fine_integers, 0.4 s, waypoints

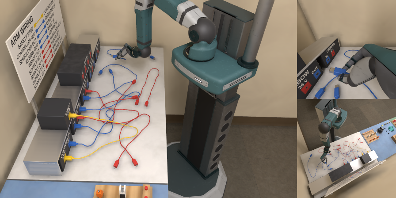R 171 -547 912, 62 -49 -62, -62 -78 0, 3, tips 15 34 125, 16 59 125, 7 45 63. Base. Camera 854 701 1814, -45 -60 -66, -81 59 1
17084,-54730,91152,24450,-8552,11901,315,1543,3392,12451,1572,5938,12550,654,4475,6251,0,0,0

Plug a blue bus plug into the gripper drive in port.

17055,-54774,91134,24450,-8560,11897,16,1721,5022,11936,1838,4360,11970,649,4474,6288,6970,-728,-2175
